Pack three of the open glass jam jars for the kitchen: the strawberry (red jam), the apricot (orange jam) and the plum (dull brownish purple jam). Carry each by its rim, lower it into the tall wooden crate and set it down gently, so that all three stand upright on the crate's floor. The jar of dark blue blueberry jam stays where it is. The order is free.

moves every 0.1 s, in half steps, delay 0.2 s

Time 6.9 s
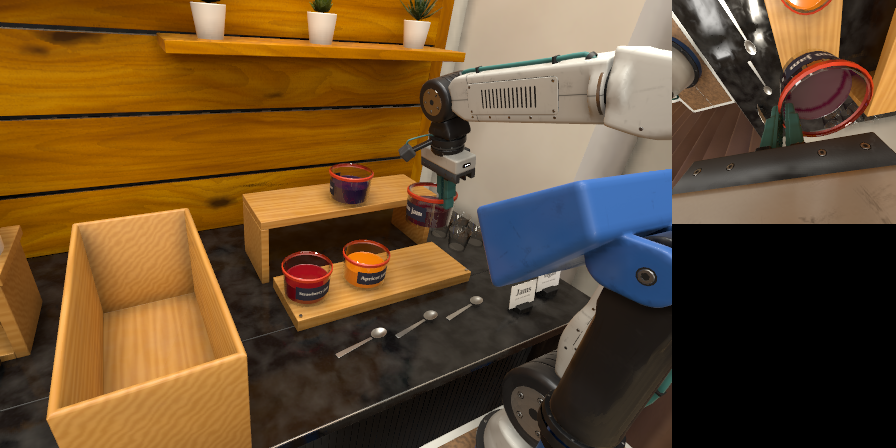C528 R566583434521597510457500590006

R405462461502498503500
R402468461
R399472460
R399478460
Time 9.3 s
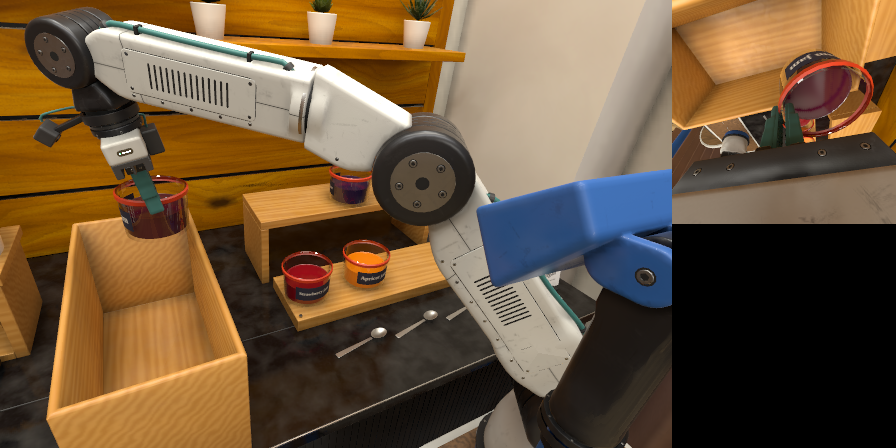C528 R436571381519597513454497588006

R491512497502500503500
hold
hold
R500496500503500500500
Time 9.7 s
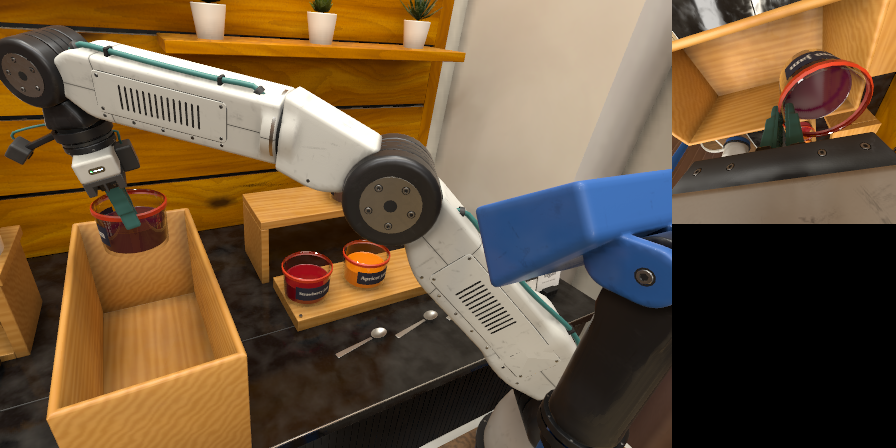C528 R430576379518597513453497588006

R500498500
R499512506
R496532512
R493558515
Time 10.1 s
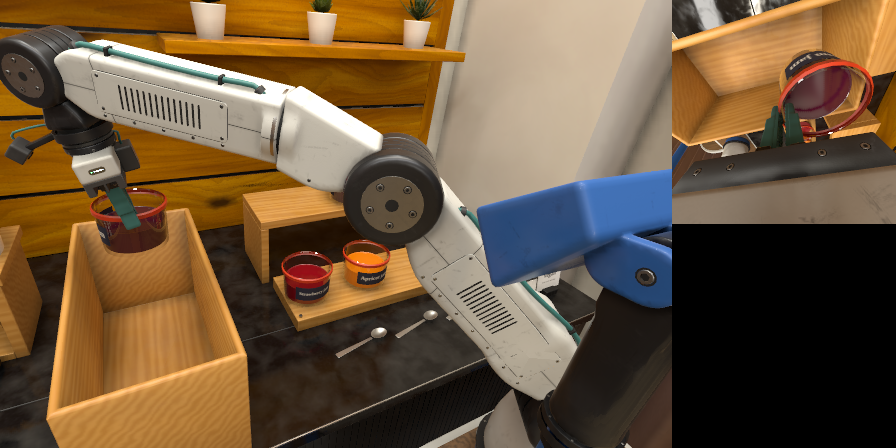C528 R430576379518597514453496588006

R493578515
R497592509
R500600503
R500604500
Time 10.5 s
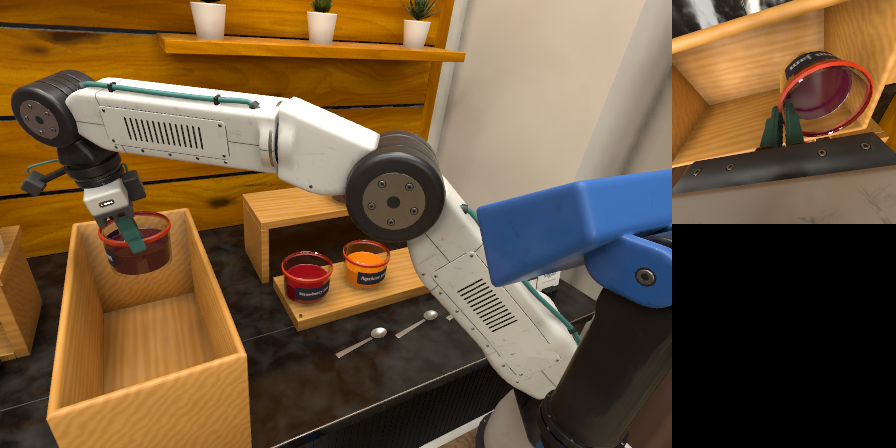C528 R428591382518597514453496588006

R500602500
R500590500
R502574499
R502552499
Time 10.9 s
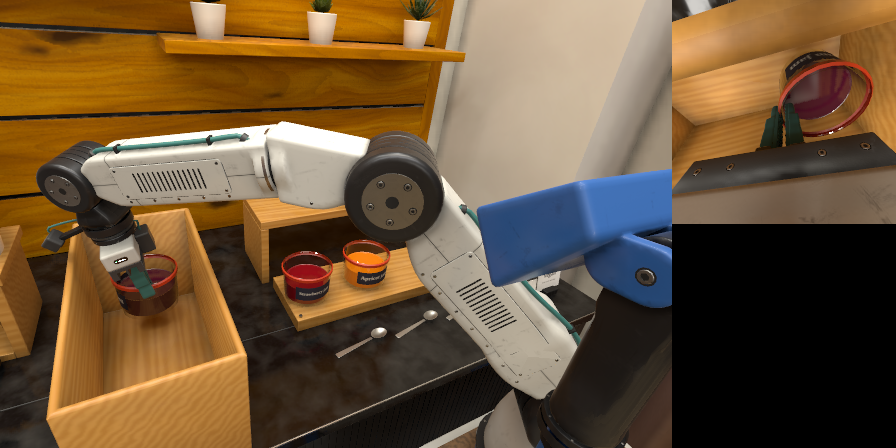C528 R428612382518597514453496588006

R499532498
R500516500
R500510500
R500508500
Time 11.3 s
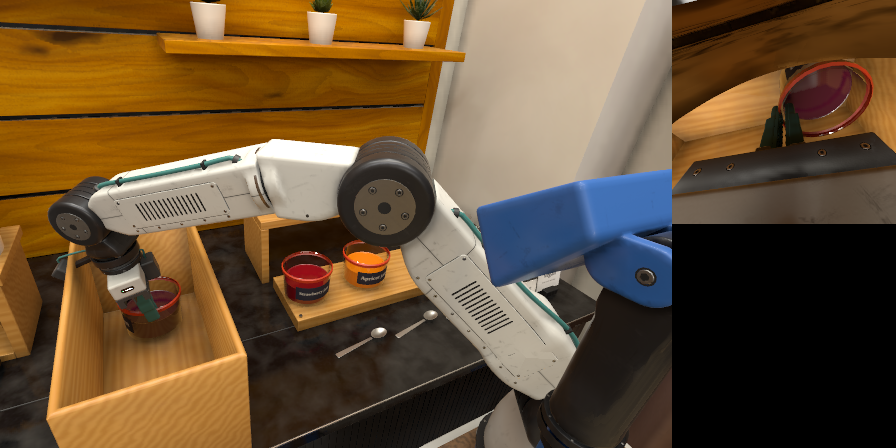C528 R428626382518597514453496588006

R500508500503500500500
hold
R500502500
hold
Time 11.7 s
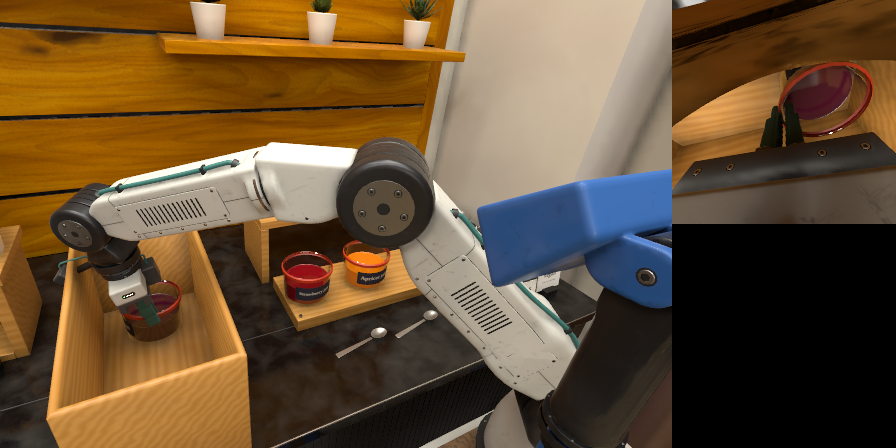C528 R428628382518597514453496588006

hold
R500496500
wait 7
R500500500500500500512
hold
hold
hold
hold
hold
